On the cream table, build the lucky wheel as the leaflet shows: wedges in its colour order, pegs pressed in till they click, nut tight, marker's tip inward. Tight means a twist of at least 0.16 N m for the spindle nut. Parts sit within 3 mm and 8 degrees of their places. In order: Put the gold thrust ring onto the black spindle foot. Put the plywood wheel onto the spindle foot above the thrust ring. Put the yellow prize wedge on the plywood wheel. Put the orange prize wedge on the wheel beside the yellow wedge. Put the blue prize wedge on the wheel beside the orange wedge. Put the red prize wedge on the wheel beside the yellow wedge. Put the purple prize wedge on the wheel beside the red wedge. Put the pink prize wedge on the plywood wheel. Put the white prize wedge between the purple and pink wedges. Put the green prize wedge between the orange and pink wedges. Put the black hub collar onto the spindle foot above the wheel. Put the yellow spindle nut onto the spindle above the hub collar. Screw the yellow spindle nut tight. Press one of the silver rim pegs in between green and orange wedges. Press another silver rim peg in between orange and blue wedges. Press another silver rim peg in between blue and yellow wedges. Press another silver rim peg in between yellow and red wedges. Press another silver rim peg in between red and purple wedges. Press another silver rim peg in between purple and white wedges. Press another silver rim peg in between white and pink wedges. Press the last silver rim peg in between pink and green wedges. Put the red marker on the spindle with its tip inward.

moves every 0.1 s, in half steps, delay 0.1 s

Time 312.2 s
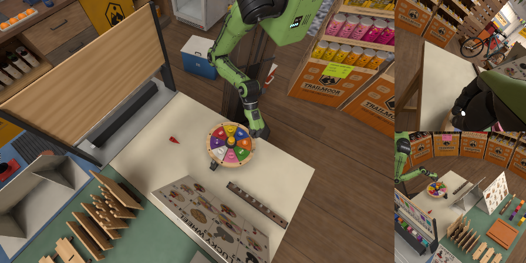C562 R552694346494599488534491407001t515539624i524554624m506558625r490543556e513658439

R500516500
R500520500
R500524500
R497526501502500501500
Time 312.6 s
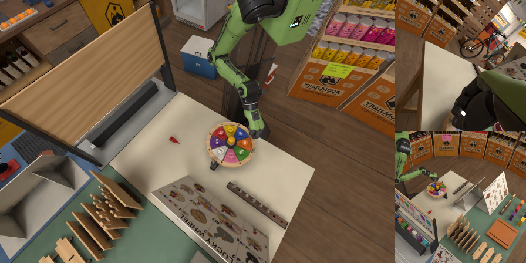C562 R553695346494599487535490407001t515539624i523554624m506558625r490543556e514658439

hold
R499516502
R499508502t502517494m500490497
R499498502
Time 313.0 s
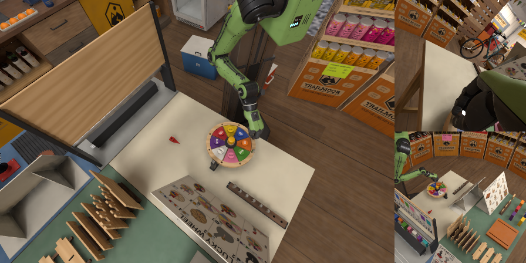C562 R552697346495599487535490407001t515540624i523553624m506559624r490543556e514658440

R499498502
hold
hold
R506498483t501508497i499496499m500494498
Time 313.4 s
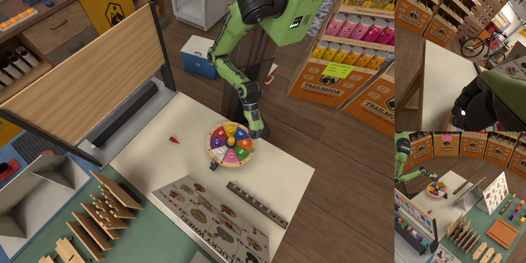C562 R552696346494599488535491407001t515540624i524554624m506559626r490543556e514658440

R509496462500504500500t501500500i500500501m500499500
R509496444500506500500t500499500i500501500m500501500
R505500436500508500500t499498500i500502499m500503500
R495500433500510500500
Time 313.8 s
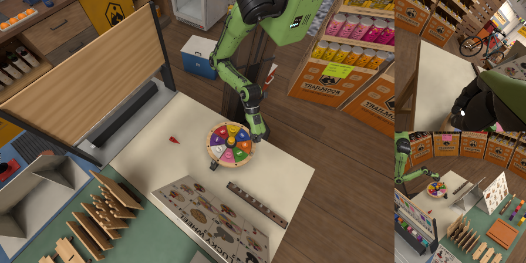C562 R554695337494599488532491406005t517538624i524556625m506560626r490543556e517662429

R487500436500510500500
R486498451500510500500
R489498468500508500500m500498500
R493498483
